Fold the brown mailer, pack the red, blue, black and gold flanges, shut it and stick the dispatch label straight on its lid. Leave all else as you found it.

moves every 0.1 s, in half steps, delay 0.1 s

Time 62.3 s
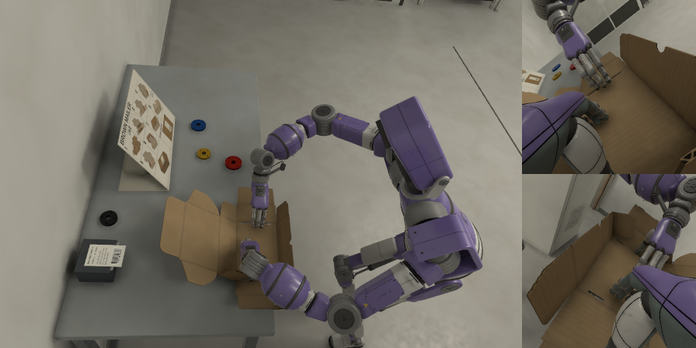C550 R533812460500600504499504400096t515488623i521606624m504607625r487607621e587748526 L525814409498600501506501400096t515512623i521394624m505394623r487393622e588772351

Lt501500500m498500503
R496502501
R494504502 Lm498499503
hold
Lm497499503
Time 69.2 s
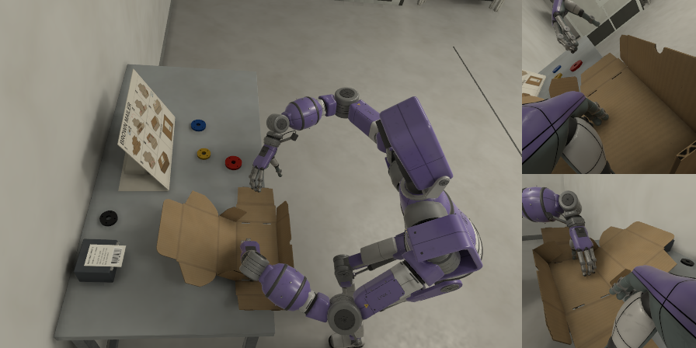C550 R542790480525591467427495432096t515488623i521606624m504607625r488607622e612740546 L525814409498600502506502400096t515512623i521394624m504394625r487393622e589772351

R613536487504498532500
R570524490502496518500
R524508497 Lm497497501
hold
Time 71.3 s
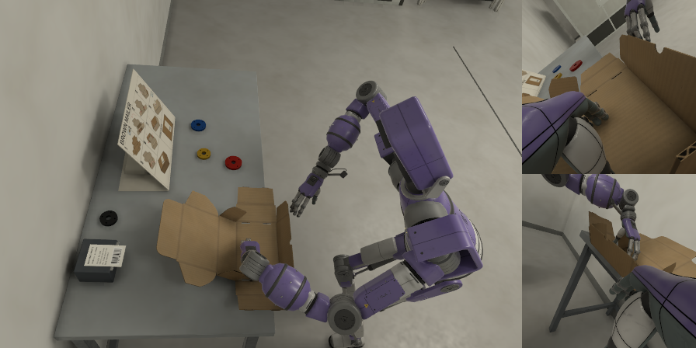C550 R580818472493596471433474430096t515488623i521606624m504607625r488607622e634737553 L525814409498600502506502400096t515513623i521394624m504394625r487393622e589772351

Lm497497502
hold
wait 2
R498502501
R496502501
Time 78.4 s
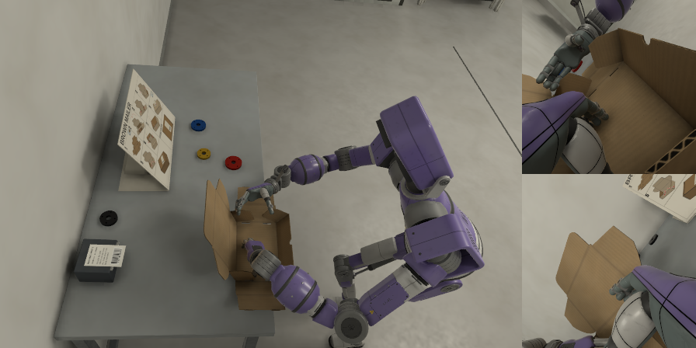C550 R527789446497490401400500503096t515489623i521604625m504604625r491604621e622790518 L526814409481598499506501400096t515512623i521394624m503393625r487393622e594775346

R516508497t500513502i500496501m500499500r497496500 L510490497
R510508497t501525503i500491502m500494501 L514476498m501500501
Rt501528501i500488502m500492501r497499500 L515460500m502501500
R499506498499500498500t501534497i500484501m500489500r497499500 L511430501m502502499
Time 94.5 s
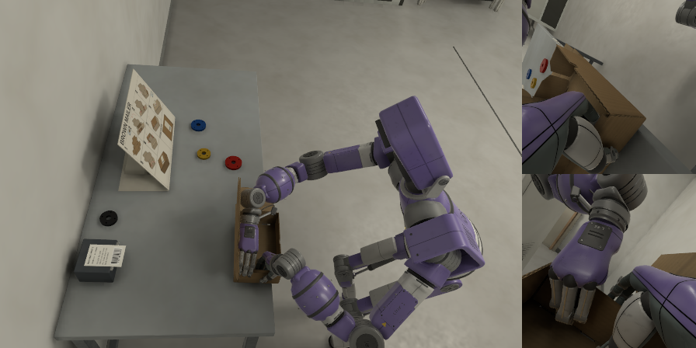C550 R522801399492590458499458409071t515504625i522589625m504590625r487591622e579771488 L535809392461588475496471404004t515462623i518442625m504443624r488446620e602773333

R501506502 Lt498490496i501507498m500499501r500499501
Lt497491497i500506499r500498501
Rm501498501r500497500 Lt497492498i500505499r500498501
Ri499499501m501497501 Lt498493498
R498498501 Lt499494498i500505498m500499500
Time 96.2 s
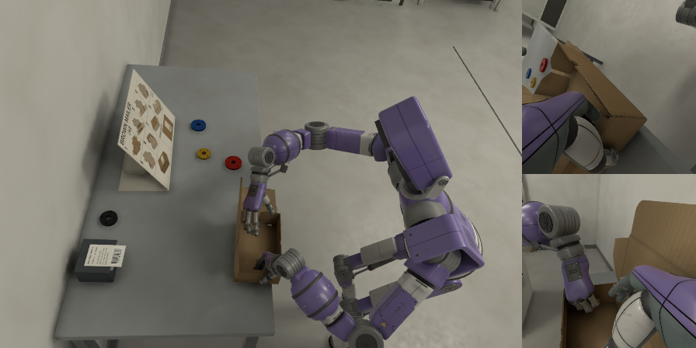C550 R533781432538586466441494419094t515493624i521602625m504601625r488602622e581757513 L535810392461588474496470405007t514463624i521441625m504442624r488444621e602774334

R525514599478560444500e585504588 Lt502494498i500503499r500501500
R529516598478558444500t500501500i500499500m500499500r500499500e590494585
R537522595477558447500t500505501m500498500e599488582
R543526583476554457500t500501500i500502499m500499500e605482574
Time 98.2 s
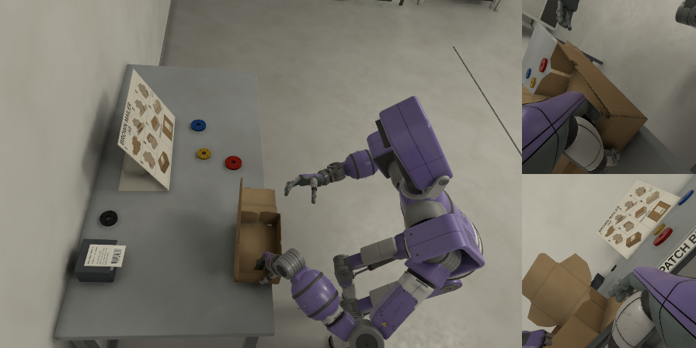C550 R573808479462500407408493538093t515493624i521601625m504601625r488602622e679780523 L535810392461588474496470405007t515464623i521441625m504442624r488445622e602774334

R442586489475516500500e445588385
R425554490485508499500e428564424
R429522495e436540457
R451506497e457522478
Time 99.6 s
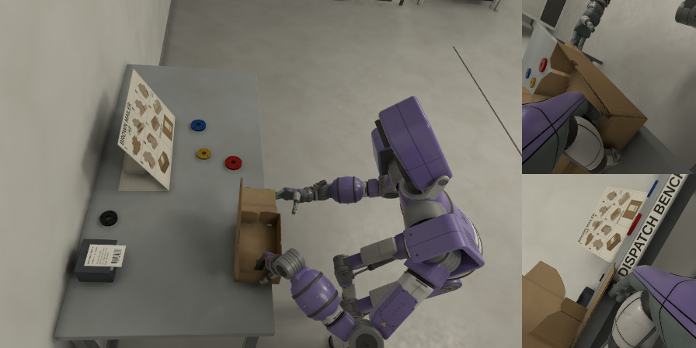C550 R557823477452486413412500548093t515493624i521601625m504601625r488602622e666801495 L535810392461588474496470405007t516463624i521441625m504442624r488446622e602774334

hold
R504484499506500500500e512496498 Lt502490497i500505499m500502499r500502499
R509468501515498501500r500499500e523492505 Lt504477491i499512496m500506498r500503499
R506458506526490502500e517482539 Lt506465481i499520491m500510495r501505498
R500454513532480502500i500499500m500499500r500499500e502474573 Lt506463479i499522491r501506498
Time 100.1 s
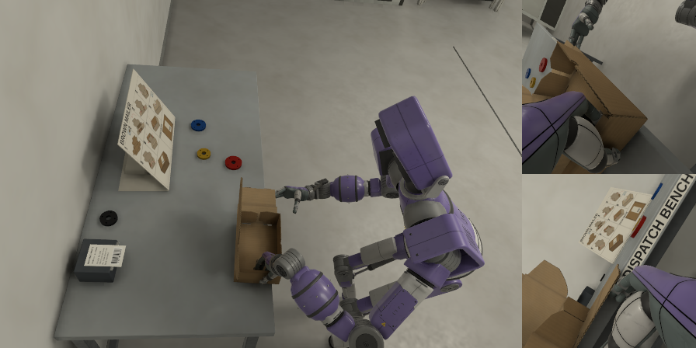C550 R558820477453490412412497547093t515493624i521601625m504601625r488602622e669800495 L535810392461588474496470405005t516463624i521441625m504443624r487446621e602774334

R487450512540474508500t500501500e482470588 Li499522490m501510495
R480452510545472517500t500502500i501497500m500497500r500497500e464470585 Lt505463479
R472450505548468527500t500504501i501497501m500498500
R464450499551464536500t500514502i500491501m500495500r500495500
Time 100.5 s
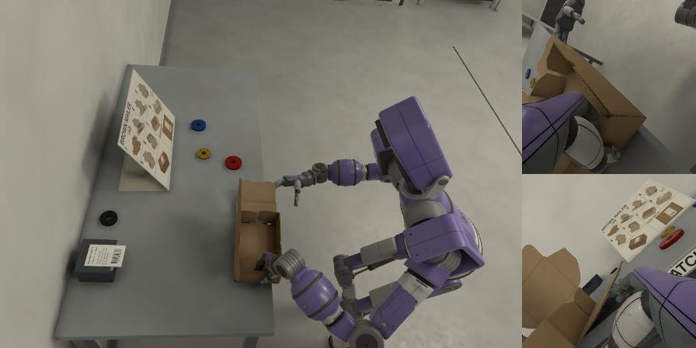C550 R557812479466511407407484532092t515494625i520600625m504600625r488601622e666794512 L535810392461588474495470405004t517462623i519442625m504444624r488448621e602774333

R460450492553460542500t501529501i500483502m500491500
R460448486554456544500t501532499i500482501m500491500r500495500 L501504502t505462478r500502499
R459448477549452543500t502533494i501481499m500489499r500496500
R461450468545450542500t502527490i501482496m500486498r500494500 Lt504463479
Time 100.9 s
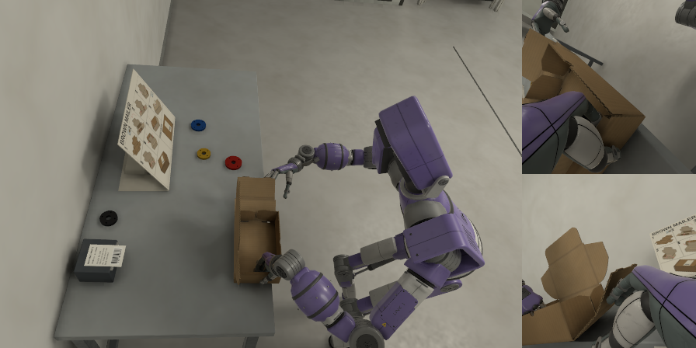C550 R550802478486543411414450490052t515520626i519583627m504591625r488595622e649790523 L535810392461589475495471404004t517462624i519442625m504444624r488449621e602773333

R460454460540452540500t499480500i502507499m500497501r500492500
R464458453538458534500t498478503i502507500m500493501r500485500
R467462450535464531500t498474504i502516501m500501501r500494500
R471472448526472529500t500493500i501507500m500497500r500495500
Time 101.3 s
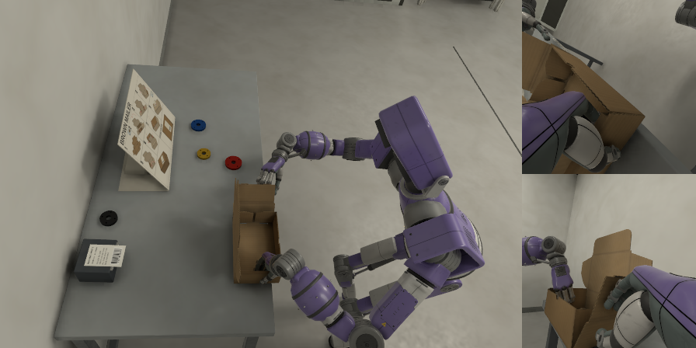C550 R542793470499567426442439446043t515522624i521577625m504582625r488584622e626785527 L535810392461589475496471404003t517462623i519442625m505444624r488449621e602774333

R474490445500486540500t500492500i500512499m500505500r500505500
R479506448475500546500t500498500i500506500m500502500r500501500e503550442
R487516452476502537500t500494500i500509499m500506500r500506500
R490516457491500526500t500498500i500504500m500503500r500502500 Lt503463479i501522490m500509496
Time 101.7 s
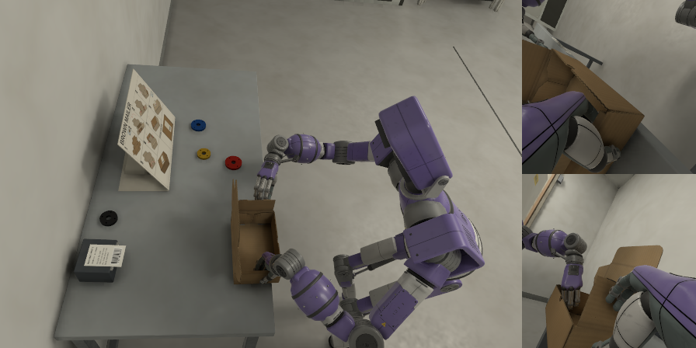C550 R537790461491571430465432436057t515512624i522586625m504582625r488583622e618788520 L535810392461589474496470405003t517461623i519442625m505444624r488449621e602774334

R493514458510500520500t500497500i500504500r500502500
R494514462528500516500t500502500i500497501m500497500r500497500
R492516469541498516500t500505500i500495501m500499500
R492518475547496521500t501515499i499489501m500496500r500496500
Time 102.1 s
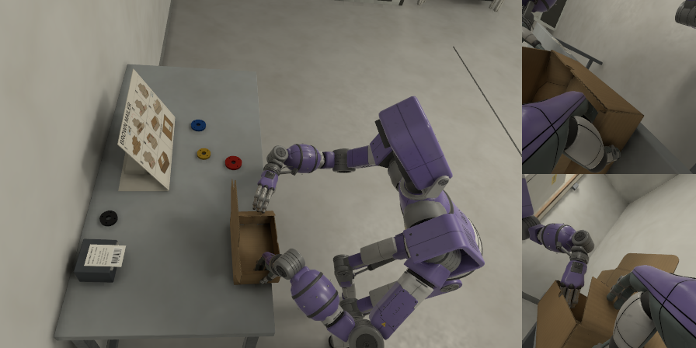C550 R534793451477568431480427434064t515509624i521590625m504585625r488585622e617791515 L535810392461589474496470405003t517461623i519442625m504445624r488449621e602774334

R497518484545492530500t502527496i499483499m500493499r500497500
R504520492538490534500t502530493i499480498m500490498r500496500
R506516500522492522500t502521495i500486498m500494499
R509514501509496508500t502516496i500489498m500493499r500496500
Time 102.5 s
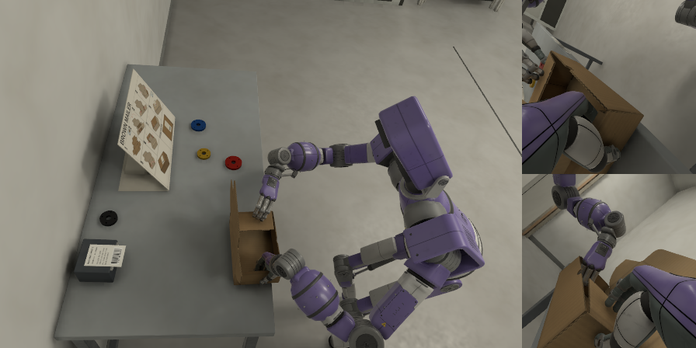C550 R533797449464581453496449414037t515525623i520576625m504577624r488580622e614787518 L535810392461588474496470405003t517462623i519442625m504445624r488449621e602774333

R511512501t502507499i500495499m500496500r500492500
R511512501502500499500t502499501i500499500m500499501
R512514498506500498500t503495502i501501501m500502501 Lt502463478
R511516496510498499500t503499501i501498501m500499501r500497500
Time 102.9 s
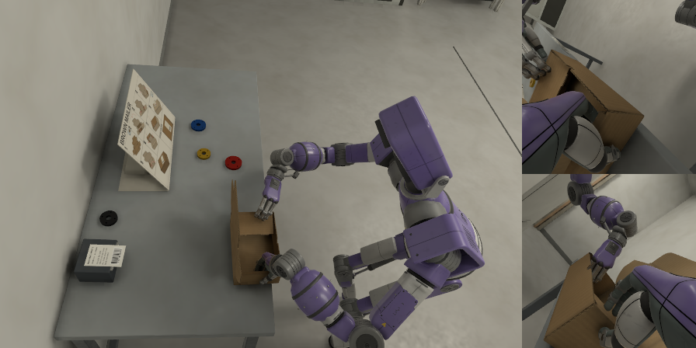C550 R534799450462581456500453412025t513531622i520571624m504571624r488574622e615787520 L535810392461588474496470405003t517462623i519442625m504445624r488449621e602774333

R506516494518498498500r500496500
R502516493527500498500t500503500
R502514493537500497500
R502516493541500497500i500498500
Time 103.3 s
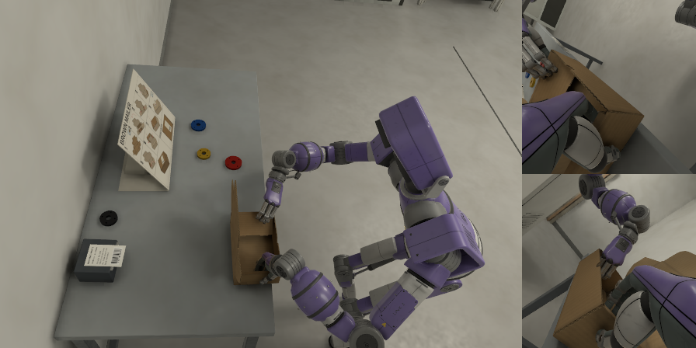C550 R536801449462586467500465406029t515527624i521572625m504571625r488568622e614785521 L535810392461588474496470405003t516462623i519442625m504445624r488449621e602774333

R501516496537500499500
R500518500527500500500
R500520506t502506499i500495499m500497500r500498500
R501522508499502498500
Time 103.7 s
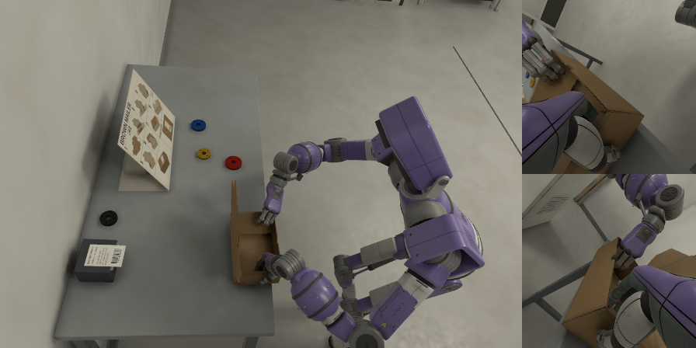C550 R536803449462592488500488401029t514528624i521572625m504571625r488568622e607781520 L535810392461588474496470405003t516462623i519442625m504445624r488449621e602774333

R501518510493502498500t501506498i500495499m500496499r500498500
R501510508487500498500t501506498i500496499m500496499r500498499
R501502508480500498500t501506498r500497499
R501500508477500499500t501506499i500496500r500496499 Lt501463479i501523490
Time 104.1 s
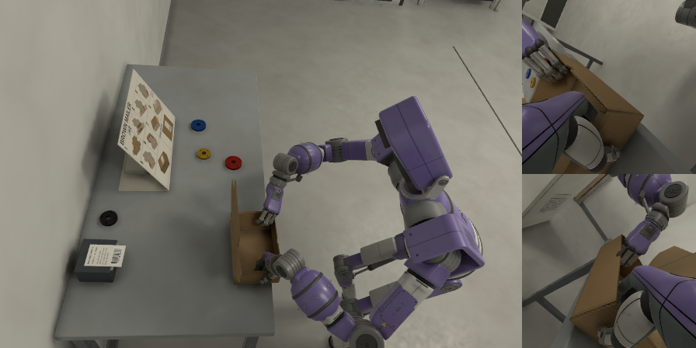C550 R536807450462591487500486401021t515533623i521568625m504568625r488567622e610782521 L535810392461589474496471405003t516461623i519442625m504445624r488449621e602774333

R500498506475500500500t501507499m500496499
R499496504472500498500t501508498i500496499
R499496504470500499500t501510498i500495499m500495499
R499496504475502500500t501512497i500495499m500495499r500495498
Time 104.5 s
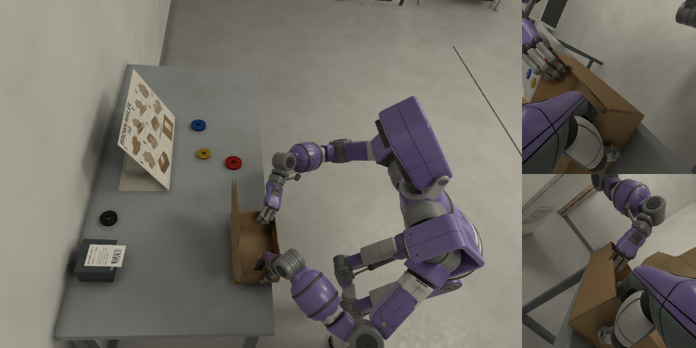C550 R536806451463588471500468405019t515533623i521566625m504567625r488568622e614784522 L535810392461589475496471404003t516461623i520441625m504444624r488449621e602774334

R499500503498502501500t502514496i500495499m500494499r500494498
R499508498523500501500t502516495i500494499m501494498
R499514496544500501500t502517494m501493498
R500522494554502498500t502518494i500493498
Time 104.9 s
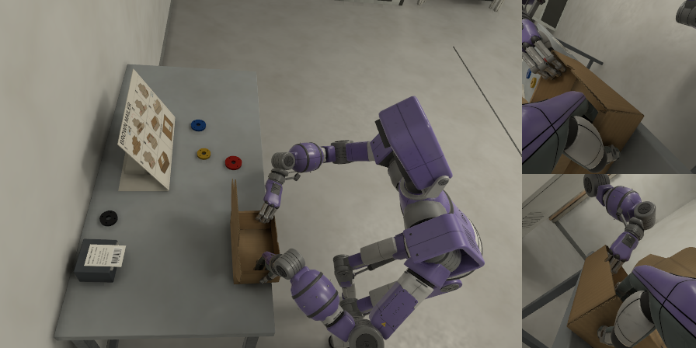C550 R536806451462586466500463407018t515533623i521565625m504566625r487568622e615785522 L535810392461589475496471404003t516461623i520441625m504444624r488449621e602774334

R500530494558502496500t502518494i500491498m500493498
R501534496558502496500t503519493i499490497m500492498r501496499
R499534498551502496500t503521492i499487496r501498500
R498532501545500496500
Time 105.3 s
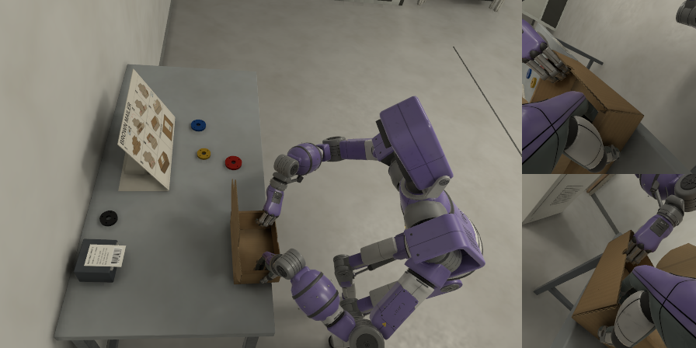C550 R536807450461592503500504400018t514533623i521566625m504566625r487564621e604780520 L535810392461589475496471404003t516461623i520441625m504444624r488449621e602774334

R499528504535494497500t504525491i501486497r500499500
R499524509526490496500t503527490i501487497m501492498r500498500
R499526511518492496500t503529488i501486496 Lt500464479
R501526510t502530488i500484495m500491497r500498500
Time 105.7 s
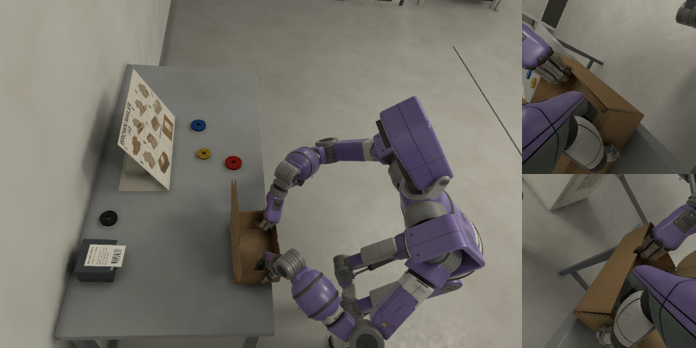C550 R536807449461590521504524403020t517530624i520566625m504566625r488562621e597778515 L535810392461589475496471404003t516461623i520441625m504444624r488449621e602774334

hold
Rt502531486i500483495r500498500
Rt502532486m501490497r500498500
Rt502533485i501482495r500498499
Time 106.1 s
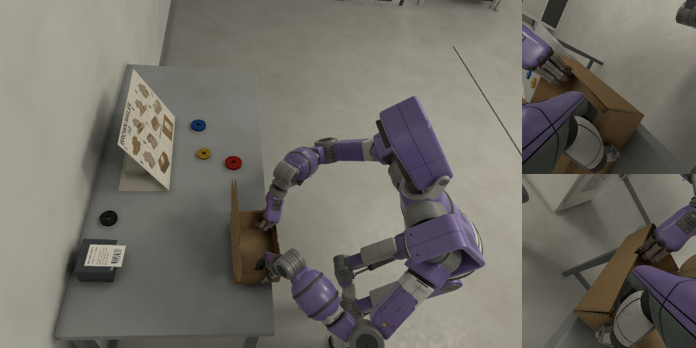C550 R536807449461590521505525403020t517531624i519566624m504565625r488561621e596777514 L535810392461589475496471404003t516461623i520441625m504444624r488449621e602774334

R501518510498504501500t502534484i501482494r500497499
R501506508481510500500
R501498510464510499500t503535483i500481493m500489496
R502494508452506501500
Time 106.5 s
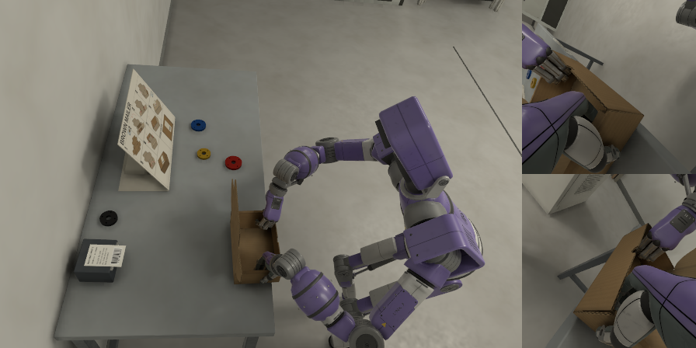C550 R536807450462591516502518402016t516533624i521564624m504564625r488560621e599778516 L535810392461589475496471404003t516461623i520441625m504444624r488449621e602774334

R502492506448502502500t504534483i499482493m500490496r500494498
R501492504446500502500i499487495r501492497
R499494503448500502500t505531484m500492497
R497496503450502501500i500486495m500491496r501489495 Lt499463479r500501500
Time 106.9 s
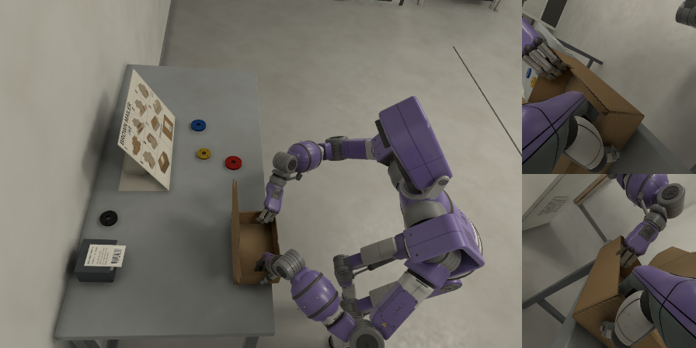C550 R536806451463591483500482402004t515539622i520557623m504560624r487562622e610782523 L535810392461589474496471404003t516462623i520442625m504445624r488449621e602774333

R499502503473502500500t507531484i500486494r501487495
R498508501504502501500m501489495r501485494
R498510494532500500500t508530484 Lr500499500
R499516492547500502500
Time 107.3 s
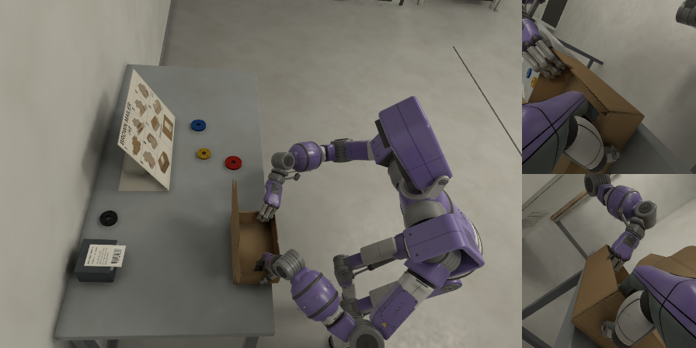C550 R536807451463587469500466406004t514540621i520557623m504561625r488564623e615784523 L535810392461589475496471404003t516462623i520442625m504445624r487449621e602774333

R499518490553502502500
R499526490556502499500 Lr501502499
R499530492552502498500 Lr501505498
R501530496545502496500t505533482i501485494m500493497r500497499
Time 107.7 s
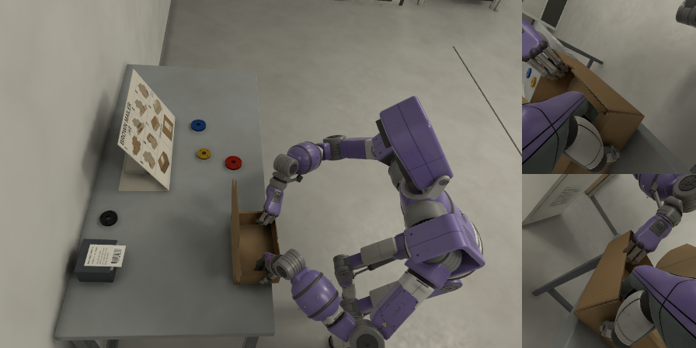C550 R536808451461592502501502400004t515539622i519557623m504558623r488559620e605779521 L535810392461588474496471404003t516462623i520442625m504445624r488448621e602774333

R499526498535498497500
R501522502524490497500 Lr500502499
R501522504516490497500
R503522503
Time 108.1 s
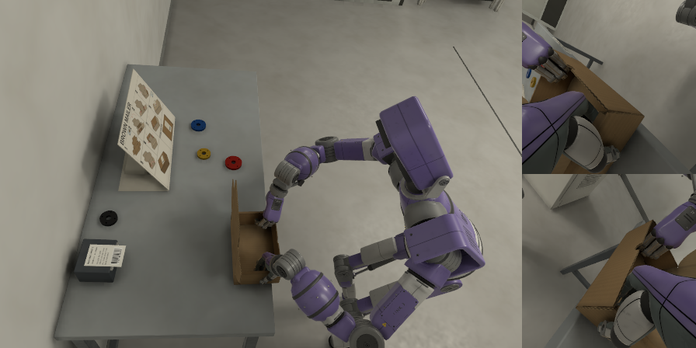C550 R536807450461589522503526403004t517538622i522557623m504557622r488557620e597777516 L535810392461588474496471404003t516462623i520442625m504445624r488449621e602774333

hold
hold
R503510503t501524489i498490496m500496498r500499500
R501500504504498501500t500506498i500498499m500499500r500499500
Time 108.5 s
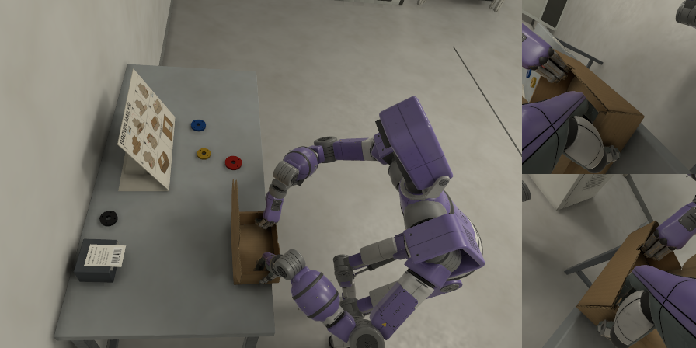C550 R536807450461589523505527404004t518538622i522557623m504557622r488557620e596776515 L535810392461588474496471404003t516462623i520442625m504445624r488449621e602774333

R490498501494494502500t500499500i501500500m500501500r500501500
R477500499484490501500t500498500i501501500m500501500r500502500
R470504499473492500500i500501500m500502500r500503500
R473504500468498500500t496497501i499506502m500502502r500503502 L500504500500496500500
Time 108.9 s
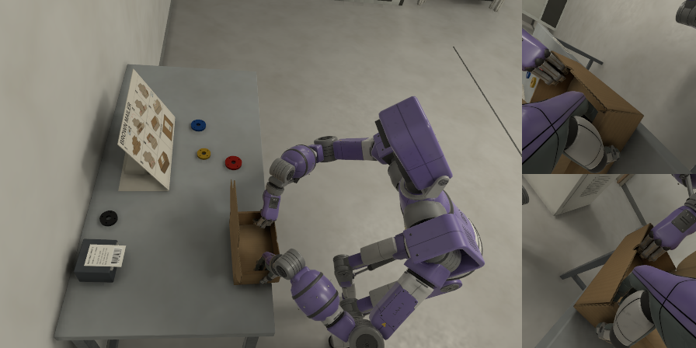C550 R533807450461591515509520402009t518535623i522559623m504558623r488558620e596776516 L535810392461589474496471404003t516462623i520442625m504445624r488449621e602774333

R484504503468500498500t497504499i499502501m500503502r500500502 L500504500500494500500
R495506504472500498500t499517495i499494499m501498500 L502504499497494499500
R497506503483500499500t503529488i499485495m501494498 L501504497497496499500
R500508500496500499500t505535481i499482492m501491496r500494498 L499504498500496500500
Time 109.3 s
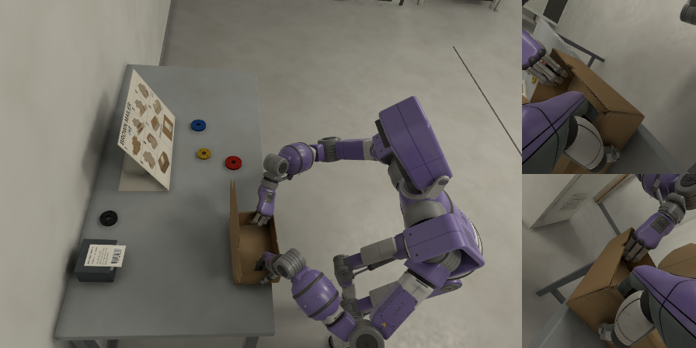C550 R530808450463593495509498400006t515538623i521558624m504560624r488559622e600778517 L535810392462589473500471404003t516462623i520442625m504445624r488449621e602774333

R501514496515500501500t505533481i499483492m500491496r500492497 L499504498500494500500
R502520493530500503500t505534481i499482492m500490495
R501522491538500501500m500490496r501493497 L499504498497496499500
R502522493538500501500m500492497r501494498
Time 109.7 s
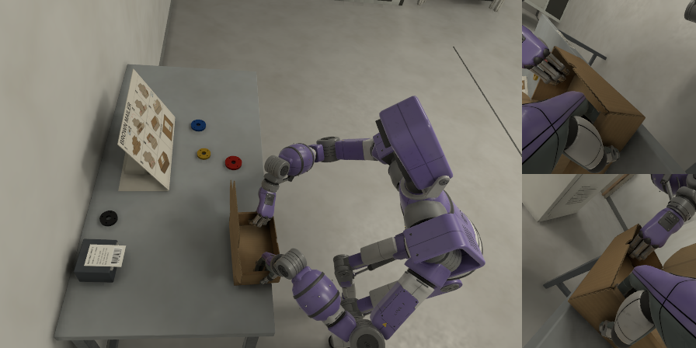C550 R530808450460592505510510401004t515539622i522557623m504558623r487557621e599778517 L535810392463589472503471404003t515462623i520442625m504444624r487448621e603774333

R503518495532494500500t505535480
R502516499521488500500 L499504498
R503514501512490498500
hold
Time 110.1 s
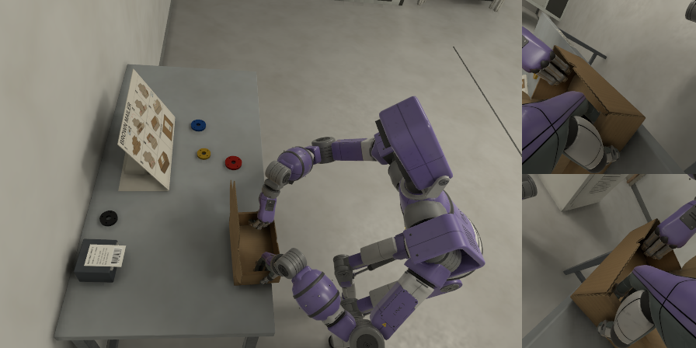C550 R530808450458589519514528405004t517538623i523557623m504556623r488554620e593775513 L535810392463589472503471404003t515462623i520442625m504444624r487448621e603774334

Rr500500501
hold
R501514502r500501501
R496508501504496499500r500504501 L501498497497496499500
R490504501504494499500 L499494498497494499500
R481504500504498499500t502536479r500501500 L482494497500498500500
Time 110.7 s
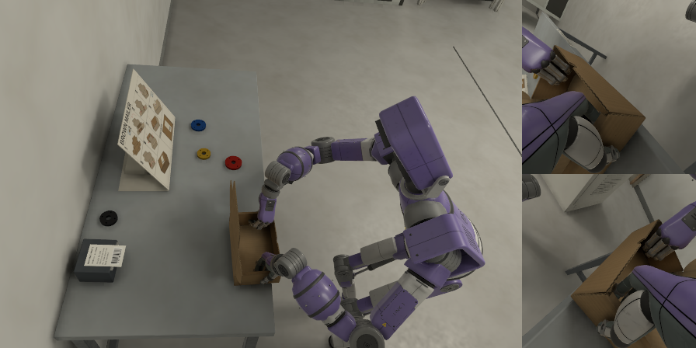C550 R529808449458589520516528405004t518538623i523557623m504556623r488555621e593775512 L535810392464589471504471404004t515462623i520442625m504444624r487448621e603774334

R475504500502504499500m501494497r500496498 L465496496500504500500t498470484i500519492m501508496
R471506501502506499500 L456498495498506501500t496474488i500516494m501506497r501503499
R470506499504508499500 L457500497498506501500
R471506501504508501500 L457502497498508501500t497472486
